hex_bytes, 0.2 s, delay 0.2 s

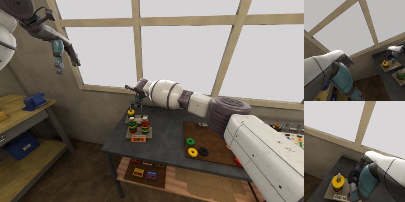R -116 480 743, -29 96 5, 20 1 98, 30, tips 24 24 136, 24 92 137, 9 56 78. L -399 131 540, 0 100 0, 7 0 -100, 119, tips 22 14 152, 30 -130 154, 6 -130 154. Base. Camera 661, 0 52 86, 100 0 0

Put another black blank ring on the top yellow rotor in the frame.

81880D80E7FB7F9812E07800800800800800800800800800800800800800800800000800800800800800800800800800800800800
